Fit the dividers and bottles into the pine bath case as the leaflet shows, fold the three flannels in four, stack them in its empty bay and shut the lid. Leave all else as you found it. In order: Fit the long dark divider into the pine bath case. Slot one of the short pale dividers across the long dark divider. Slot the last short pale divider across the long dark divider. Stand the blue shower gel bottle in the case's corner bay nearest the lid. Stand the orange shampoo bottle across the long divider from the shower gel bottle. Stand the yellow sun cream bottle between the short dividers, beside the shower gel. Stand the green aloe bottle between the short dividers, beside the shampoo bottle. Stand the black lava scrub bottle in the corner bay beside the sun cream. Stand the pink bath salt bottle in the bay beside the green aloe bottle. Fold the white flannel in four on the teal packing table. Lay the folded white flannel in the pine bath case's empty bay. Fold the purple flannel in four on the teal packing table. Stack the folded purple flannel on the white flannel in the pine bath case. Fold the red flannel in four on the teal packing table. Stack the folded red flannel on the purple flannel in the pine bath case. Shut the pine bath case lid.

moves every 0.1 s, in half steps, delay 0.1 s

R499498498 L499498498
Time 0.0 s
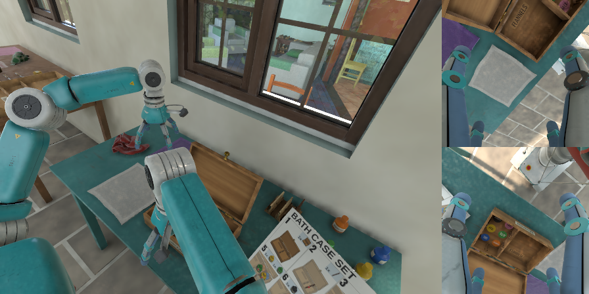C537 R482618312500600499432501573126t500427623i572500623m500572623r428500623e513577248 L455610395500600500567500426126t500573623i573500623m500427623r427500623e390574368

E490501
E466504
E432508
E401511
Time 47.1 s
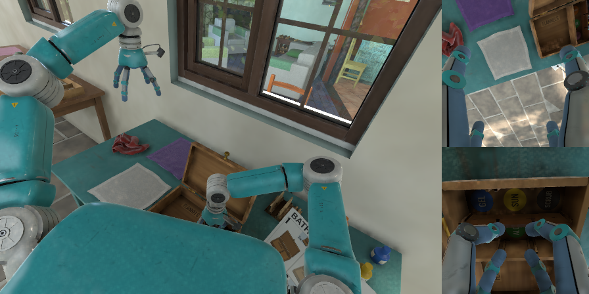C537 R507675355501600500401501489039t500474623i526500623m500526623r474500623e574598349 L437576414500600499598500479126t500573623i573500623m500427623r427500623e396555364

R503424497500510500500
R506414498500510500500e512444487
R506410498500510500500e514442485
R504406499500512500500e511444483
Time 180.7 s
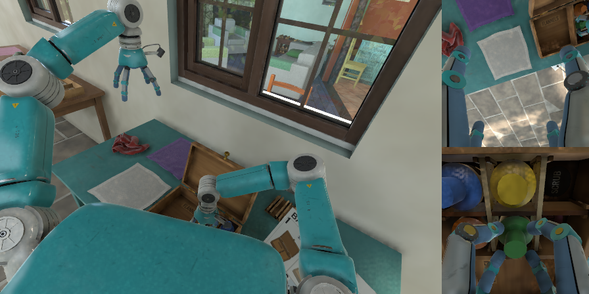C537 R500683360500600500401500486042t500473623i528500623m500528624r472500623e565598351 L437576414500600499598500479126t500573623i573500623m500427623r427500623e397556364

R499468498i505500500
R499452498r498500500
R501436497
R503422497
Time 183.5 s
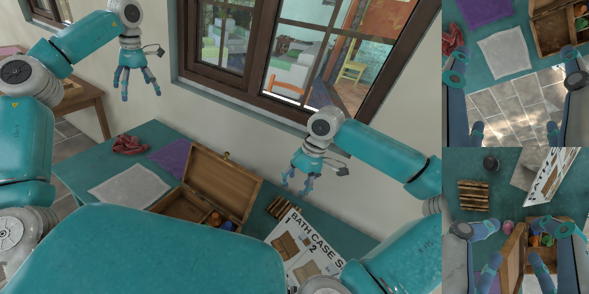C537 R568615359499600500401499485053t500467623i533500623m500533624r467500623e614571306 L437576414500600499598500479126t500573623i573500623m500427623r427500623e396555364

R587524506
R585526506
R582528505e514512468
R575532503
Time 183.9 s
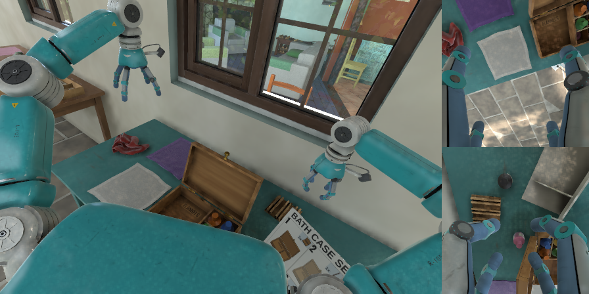C537 R586621361499600500401499485053t500467623i533500623m500533624r467500623e620576297 L437576414500600499598500479126t500573623i573500623m500427623r427500623e396555364

R558542503
R543556502
R528570501
R514580497
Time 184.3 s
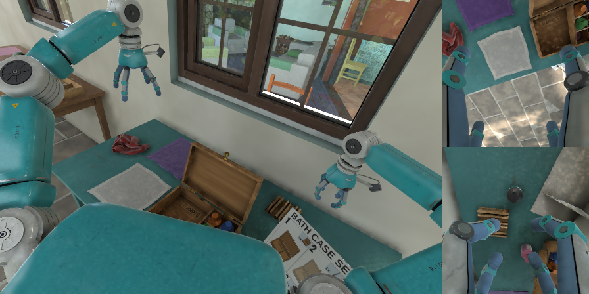C537 R598632361499600500401499485053t500467623i533500623m500533624r467500623e622579293 L437576414500600500598500479126t500573623i573500623m500427623r427500623e397556364

R505586496
R501586496
R499588496e503522509
R499588496
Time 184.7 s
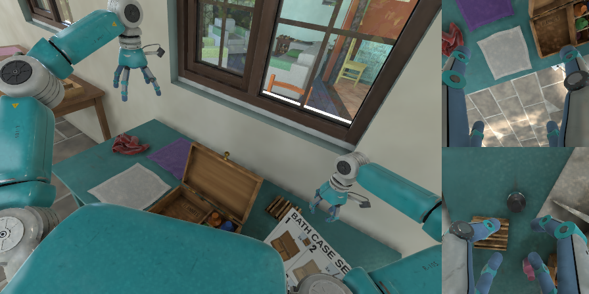C537 R599651361499600500401499485053t500467623i533500623m500533624r467500623e624585293 L437576414500600500598500479126t500573623i573500623m500427623r427500623e397556364

R499584496
R501578496
R501564497
R499548498
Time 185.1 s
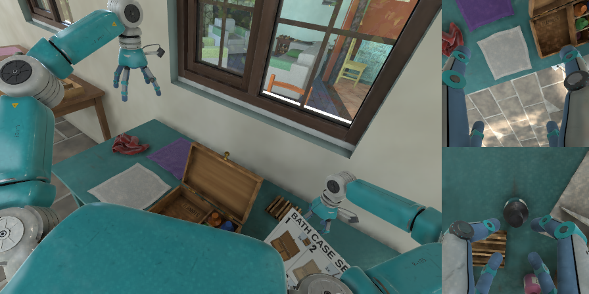C537 R599669360499600500401499485053t500467623i533500623m500533624r467500623e624591296 L437576414500600499598500479126t500573623i573500623m500427623r427500623e396555364

R499530498
R501518497
R501508497
hold
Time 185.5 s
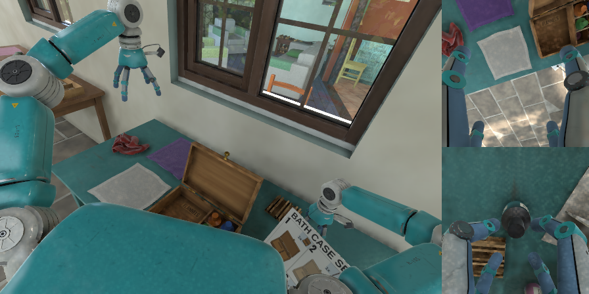C537 R599676360499600500401499485053t500467623i533500623m500533624r467500623e624594297 L437576414500600499598500479126t500573623i573500623m500427623r427500623e396555364

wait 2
R499498498
R499502498
R499510498
R499516498
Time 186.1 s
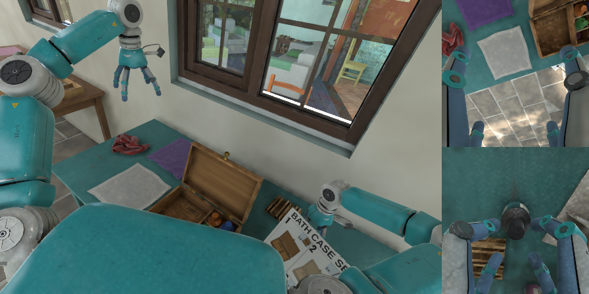C537 R599677360499600500401499485053t500467623i533500623m500533624r467500623e624595298 L437576414500600500598500479126t500573623i573500623m500427623r427500623e396555364

R499522498
R499526498501500497500
R499526498
R497520499
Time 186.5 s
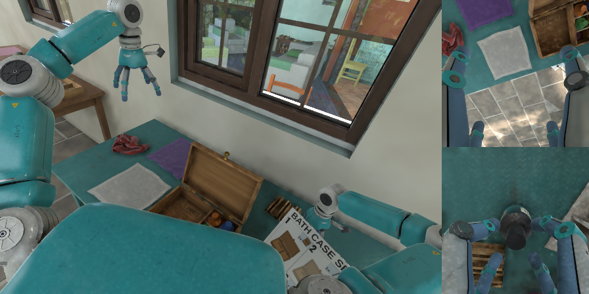C537 R599683360500600500401500485053t500467623i533500623m500533624r467500623e624597299 L437576414500600499598500479126t500573623i573500623m500427623r427500623e396555364

R500512500
R500506500
hold
hold
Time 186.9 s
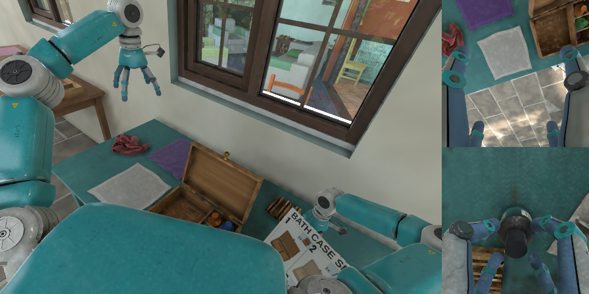C537 R599685360501600500401501485053t500467623i533500623m500533624r467500623e624599300 L437576414500600499598500479126t500573623i573500623m500427623r427500623e396555364

hold
Rt500505500i494500500m500494500r505500500
hold
Rt500505500m500494500r505500500
Rt500505500i494500500m500494500r505500500
Rt500505500i494500500m500494500r505500500
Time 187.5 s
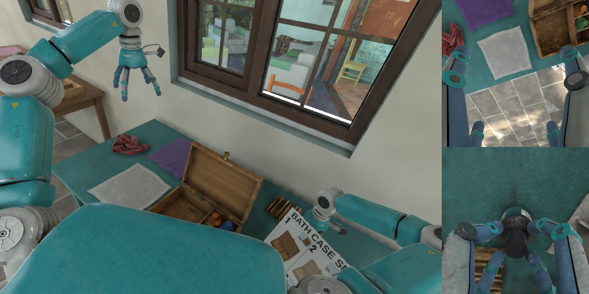C537 R599685360501600500401501485042t500472623i528500623m500527624r472500623e624599300 L437576414500600499598500479126t500573623i573500623m500427623r427500623e396555364

Rt500505500i494500500m500494500r505500500
Rt500505500i494500500m500494500r505500500
Rt500505500i494500500m500494500r505500500
Rt500505500i494500500m500494500r505500500
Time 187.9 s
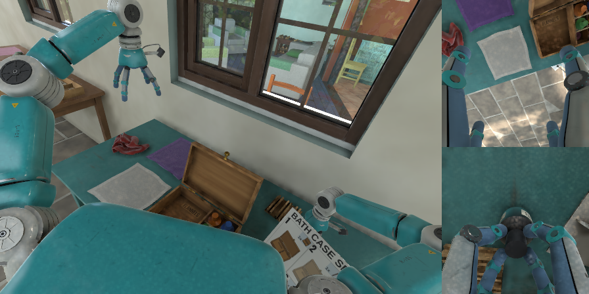C537 R599685360501600500401501485030t500478623i521500624m500521624r477500623e624599300 L437576414500600499598500479126t500573623i573500623m500427623r427500623e396555364

Rt500505500i494500500m500493500r505500500
Rt500505500i494500499m500493499r505500500
Rt500501500i499500499m500498499r505500500
R499498498r506500500
Rt500507497i490500496m500489495r507500497
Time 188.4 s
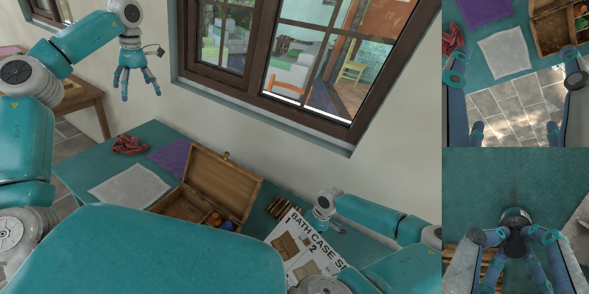C537 R599685360501600500401501485022t500481624i518500624m500517624r482500624e624599300 L437576414500600500598500479126t500573623i573500623m500427623r427500623e396555364

Rt500512494i482500492m500482491r513500493
Rm500482491r513500492
hold
hold
hold
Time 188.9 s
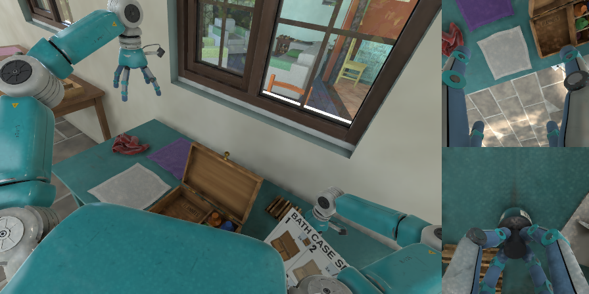C537 R599686360501600500401501485020t500483623i517500623m500516624r484500623e624599300 L437576414500600499598500479126t500573623i573500623m500427623r427500623e396555364

hold
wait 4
R499494498
R499488498e499488498
R499480498
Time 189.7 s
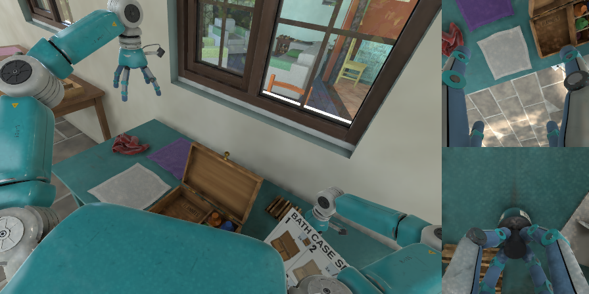C537 R599685360501600500401501485020t500483623i517500624m500516624r484500623e624599300 L437576414500600499598500479126t500573623i573500623m500427623r427500623e396555364

R499472498
R499470498
R499472498t500511495i483500491m501482491r514500493
R502476499t500513494i481500490m501480490r516500492
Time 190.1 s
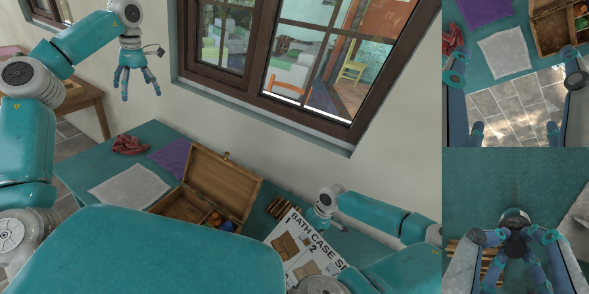C537 R599681360501600500401501485020t500483623i517500624m500516624r484500623e624596299 L437576414500600499598500479126t500573623i573500623m500427623r427500623e397556364

R500484500t500514493i479500488m501479488r517500490
R499490498t500515493i478500488m501478488r518500490
R499494498m501478488
Rm501478488
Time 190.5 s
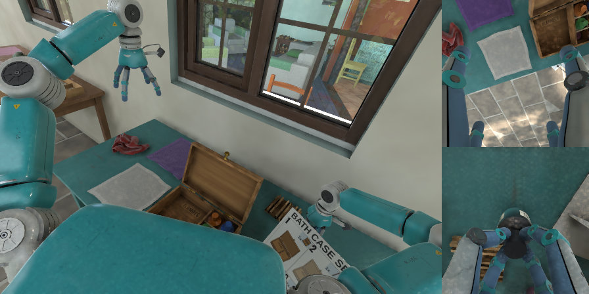C537 R599678360501600500401501485019t500483623i516500623m500515624r484500623e624595298 L437576414500600499598500479126t500573623i573500623m500427623r427500623e397556364

Rm501478488
Rm501478488
R499492498m502478488
R499482498m502478488
R499466498m502478488
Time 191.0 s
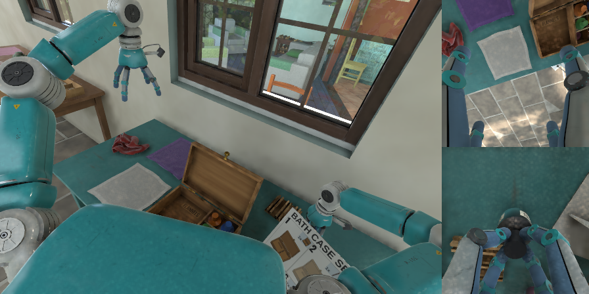C537 R599678360501600500401501485019t500483623i516500623m500515624r484500623e624595298 L437576414500600499598500479126t500573623i573500623m500427623r427500623e397556364

R497452499m502478488
R498436501m502478488
R498422501t500515492m502478488
R499412498m502478488
